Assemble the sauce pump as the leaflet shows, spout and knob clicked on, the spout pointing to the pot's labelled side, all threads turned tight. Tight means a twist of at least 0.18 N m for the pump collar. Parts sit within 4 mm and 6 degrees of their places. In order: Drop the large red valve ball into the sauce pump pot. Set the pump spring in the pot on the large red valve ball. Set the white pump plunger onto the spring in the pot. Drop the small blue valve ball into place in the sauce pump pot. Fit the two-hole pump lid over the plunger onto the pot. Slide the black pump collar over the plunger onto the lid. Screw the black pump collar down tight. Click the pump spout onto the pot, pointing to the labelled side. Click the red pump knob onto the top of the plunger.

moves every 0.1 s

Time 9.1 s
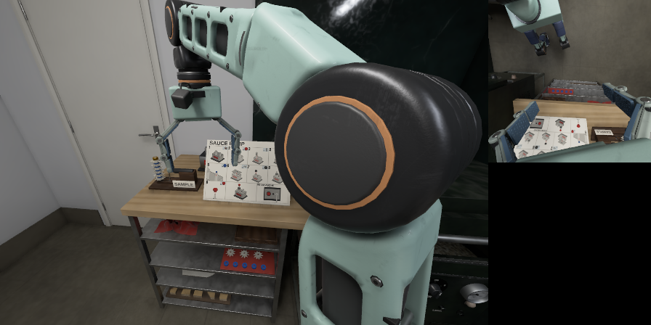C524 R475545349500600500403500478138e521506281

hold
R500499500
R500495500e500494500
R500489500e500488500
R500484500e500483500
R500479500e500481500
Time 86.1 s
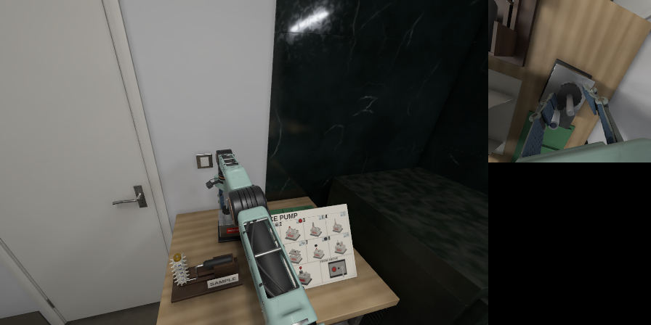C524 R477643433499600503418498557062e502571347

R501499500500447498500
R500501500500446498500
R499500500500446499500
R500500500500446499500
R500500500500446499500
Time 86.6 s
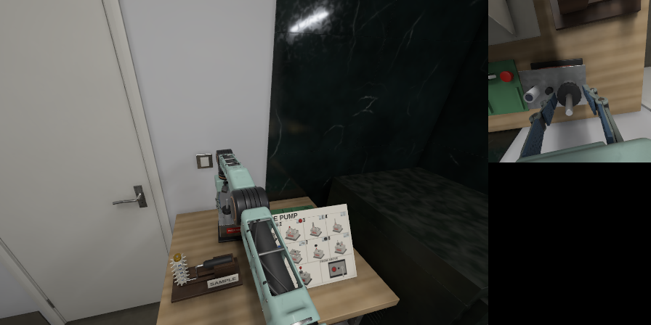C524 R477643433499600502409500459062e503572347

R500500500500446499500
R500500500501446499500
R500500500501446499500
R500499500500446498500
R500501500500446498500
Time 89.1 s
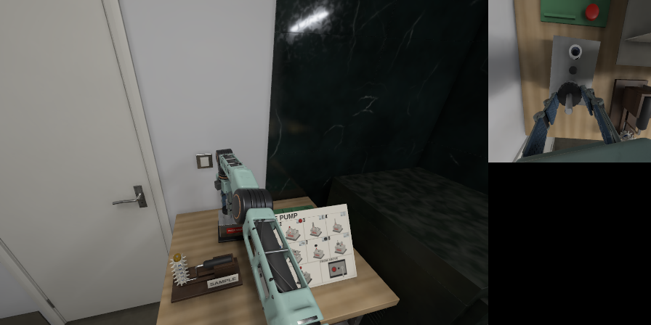C524 R477643433500600502542502409052e505573348

R499501500501555502500
R499501500500554502500
R499501500500554501500
R499501500500554501500
R499501500500554502500
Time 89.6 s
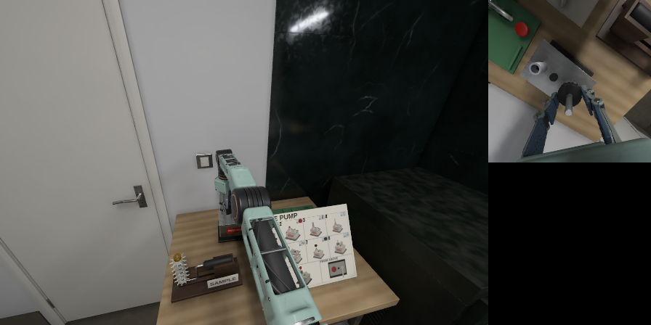C524 R477643433500600503444502417052e504571347

R499501500500554502500
R499501500499554502500
R499501500499554503500
R499501500500554503500
R499501500500554503500
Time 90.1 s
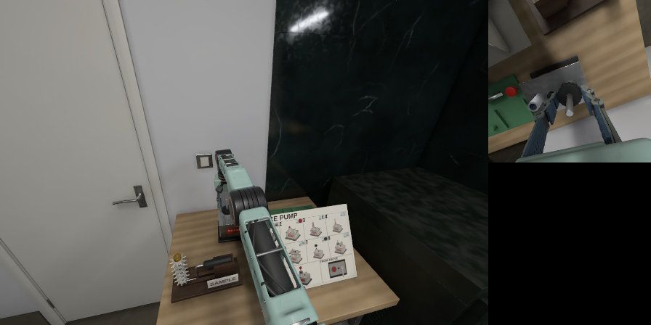C524 R477643433501600503400501505052e502572347

R499501500500554503500
R500501500500554503500
R500501500500555503500
R499500500501554502500
R499500500501554502500
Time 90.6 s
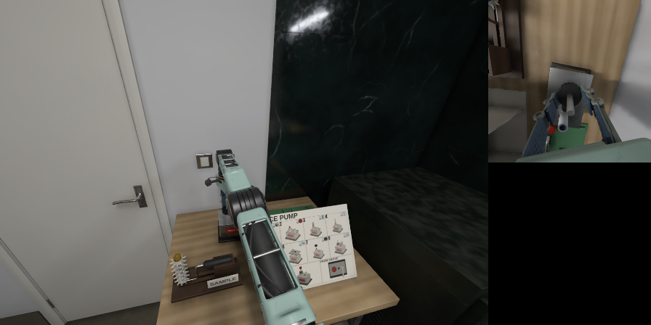C524 R477643433500600502452498588052e501573347

R499500500501554502500
R500500500500555502500
R500500500500553501500
R500500500500543501500
R500500500500532501500
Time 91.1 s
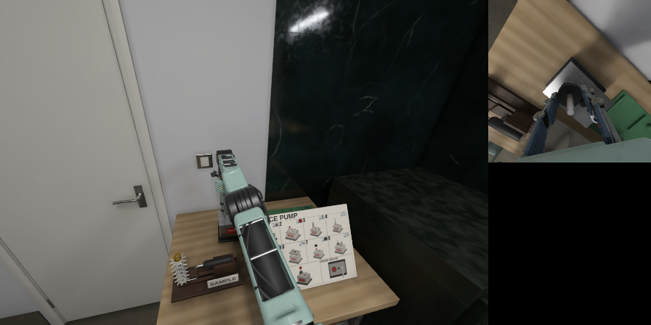C524 R477643433499600502545498589051e500572346

R499500500500518501500
hold
hold
R500500500500500501511
hold
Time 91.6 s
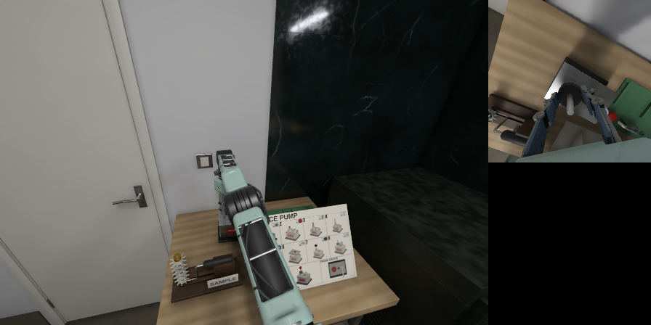C524 R477643433499600503559498581055e500572346

R500500500
hold
R500500500500498500500
R500500500500487499500
R500500500500475499500
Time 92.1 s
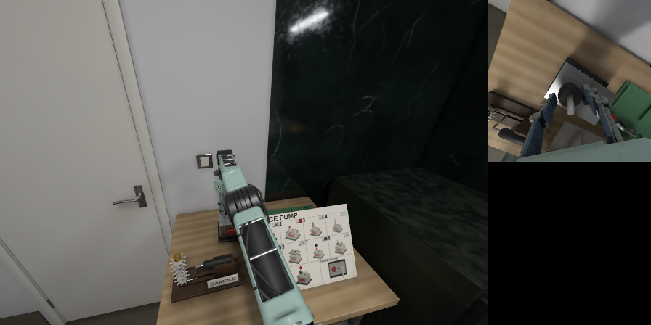C524 R477643433499600503552498585063e500572346

R501500500500461499500
R501500500500451499500
R500500500500447499500
R500500500500446499500
R501500500500447499500
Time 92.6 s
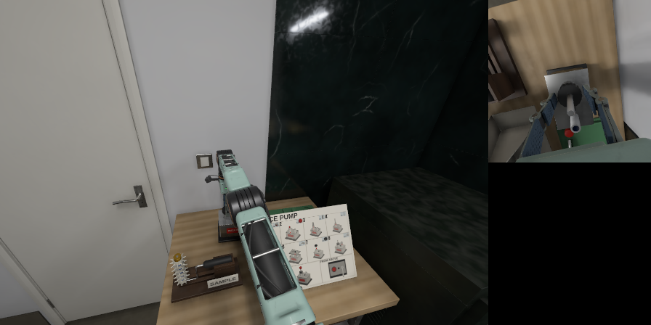C524 R477643433499600502466497594063e501572347

R500500500501446499500
R500500500501446499500
R500500500500446498500
R500501500500446498500
R500501500500446499500
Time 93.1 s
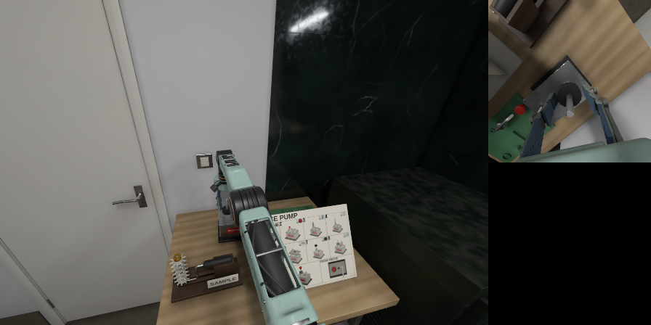C524 R477644433499600503402499519063e502572347

R500499500500447499500
R500500500500447498500
R499500500501446499500
R500500500501446499500
R501499499500447498500
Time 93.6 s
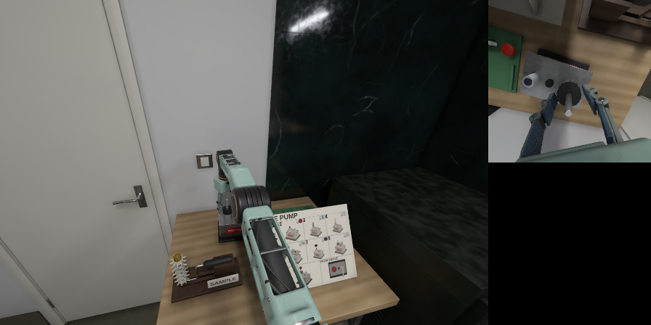C524 R477643433499600503432502427063e504571347

R500501500500446498500
R500501500500445499500
R500499500500446499500
R500499500500446499500
R499500500500446499500
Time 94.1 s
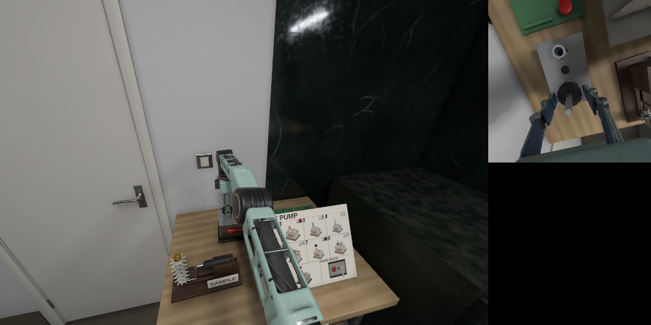C524 R477643433499600502528503404063e505572348

R500500500501446498500
R500500500501448498500
R500500500500457499500
R500501500500468500500
R500501500500482500500
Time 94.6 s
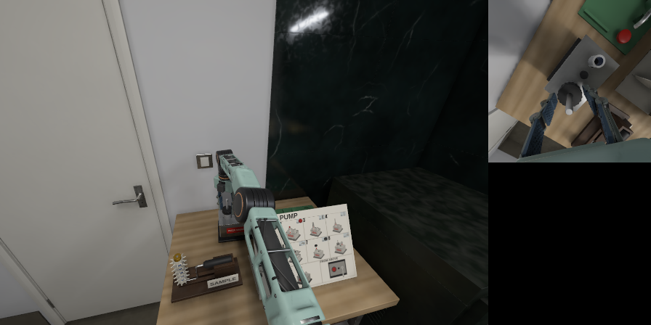C524 R477643433499600502591502459063e506572348

R500499500
hold
R500500500500500500485
hold
R500500500
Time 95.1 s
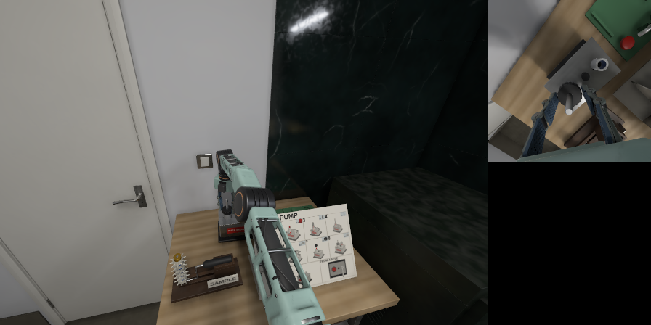C524 R477643433499600502593502464053e506572348

hold
R499500500500502500500
R499500500500513500500
R499500500500526501500
R499500500500539501500
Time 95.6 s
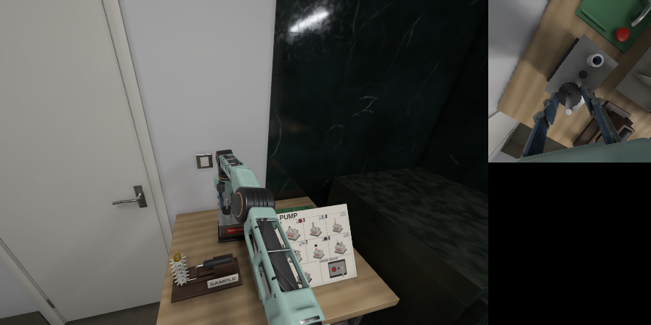C524 R477643433500600503584502446052e506572348

R499500500500549502500
R499500500500553502500
R500500500500553502500
R500500500501554502500
R500500500501554502500
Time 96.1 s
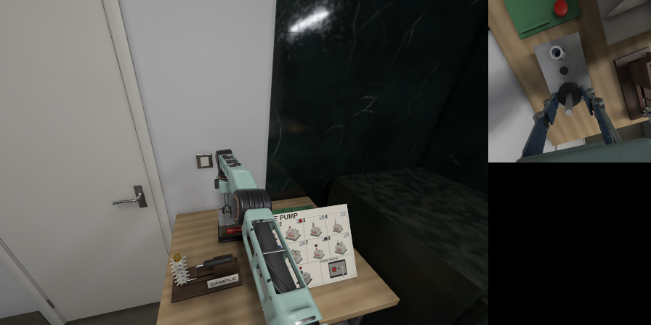C524 R477643433500600502502502400052e504573348

R500500500501554502500
R500500500501554502500
R500500500500554501500
R500500500500554501500
R500500499500554502500
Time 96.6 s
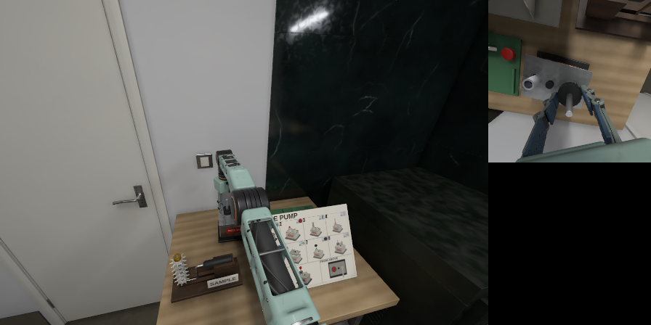C524 R477643433500600503415501447052e503572347

R500500499500554502500
R499500499499555502500
R499500500499555503500
R500500500500554503500
R500500500500554504500
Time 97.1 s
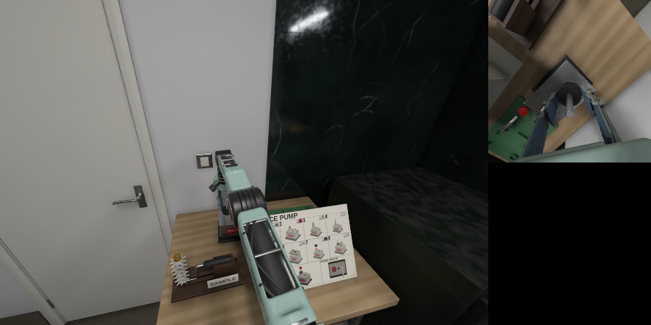C524 R477644433501600503410500544052e501573347

R499500500500555504500
R500500500500555502500
R501500501501547500500
R501500501500536500505
R501500501500521501500
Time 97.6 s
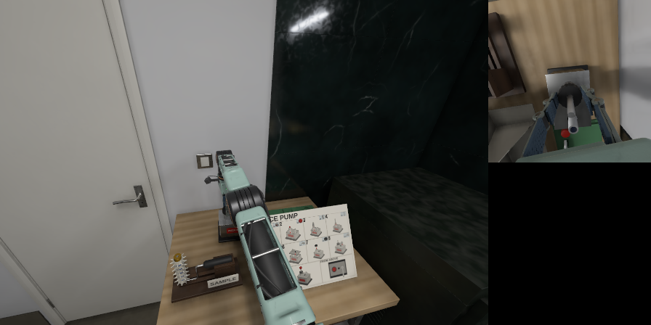C524 R477644433500600502474498597053e501573347

hold
R501500500
hold
hold
hold
R501500500500502500510
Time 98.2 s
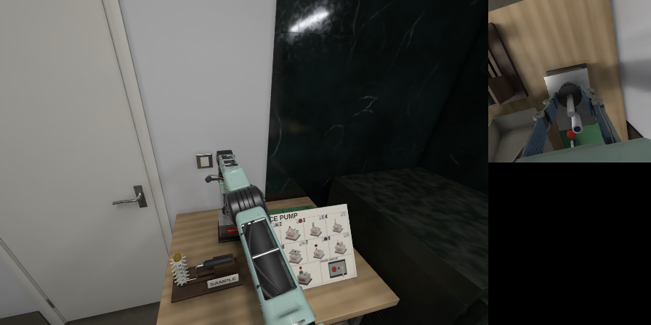C524 R477644433499600502480498598052e501572346

hold
hold
hold
R499497500501501500500
R500490500
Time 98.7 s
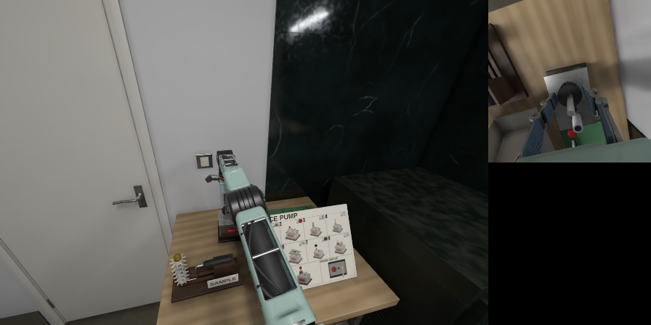C524 R477643433499600503482497598062e501571346

R506483500
R516479500500500499500
R529480500499500498467
R544487499499500497500
R553497500500500497500
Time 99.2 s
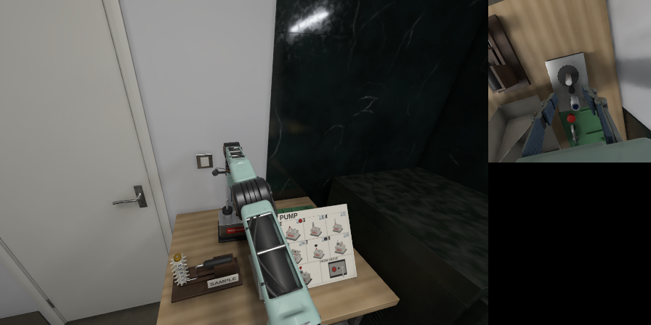C524 R489634433502600503482498598055e506563345

R554503500500500497500
R554509500500500497500
R553514501500500497500
R552517502500500497500
R551520502500500497500
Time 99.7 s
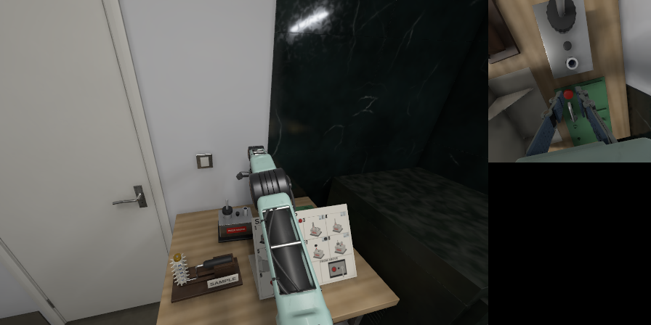C524 R519640434507600503482498598029e516558345

R550521502500500497500
R551520502500500497500
R551520502500500496500
R551521503500500496500
R548520504501500496500
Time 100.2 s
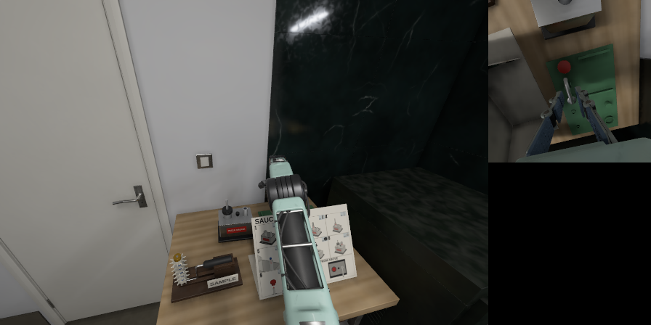C524 R547651435513599502482500598029e528564348

R544519504501500497500
R536515503500500497500
R524510502
R512506502
R504502501501500499500
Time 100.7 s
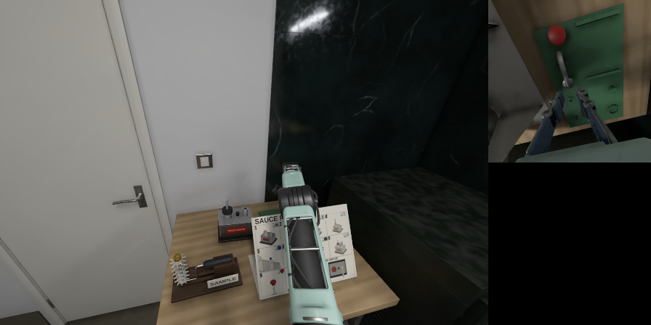C524 R563658437516599503482500598029e535573351

hold
hold
hold
R500505499
R499511498
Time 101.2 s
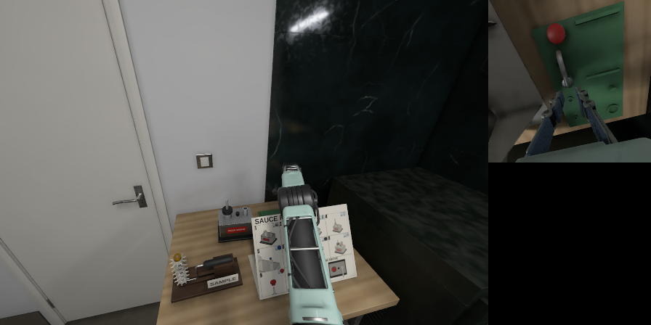C524 R564659437517598503482500598029e535572351

R499518499
R499523500500499500500
R500521500
R500514500500500500500
R500506500
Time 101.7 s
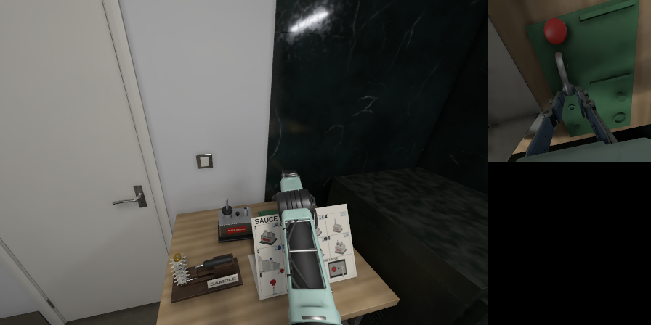C524 R563669437517598503481500598029e535577352

R500502500
hold
hold
R500500500500500500471
hold
hold
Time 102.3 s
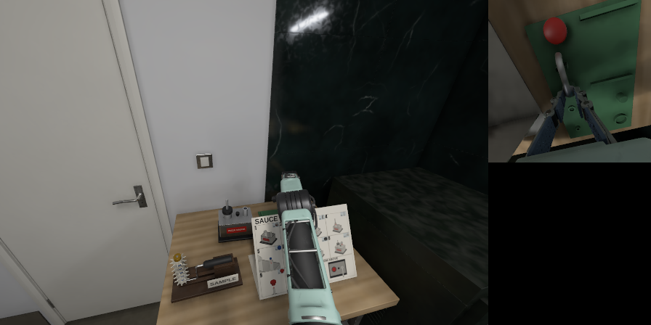C524 R563669437517598503481500598018e535577352

hold
hold
hold
R500496500
R500490500
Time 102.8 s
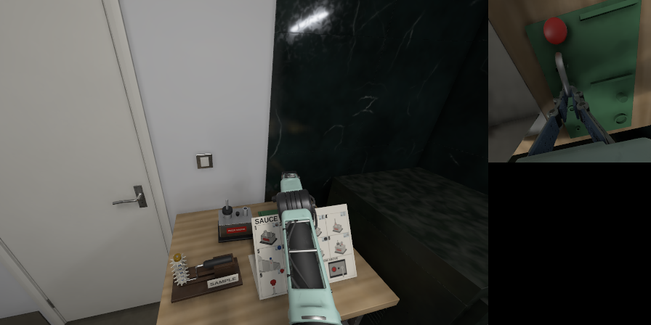C524 R563669437517598503481500598012e535577351

R497482500500498500500
R491475500500494500500
R484470500500489500500
R478470500499485500500e493473491
R474472500499482500500
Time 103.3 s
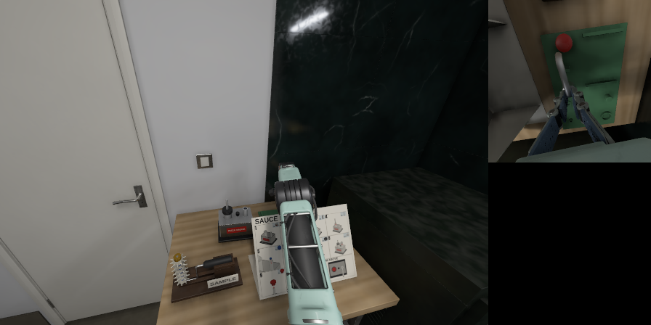C524 R557656437517598506466500594012e532565349

R473474500499481500500
R473475499500482500500
R473477500500482501500
R473480500500481501500
R473483500499481500500
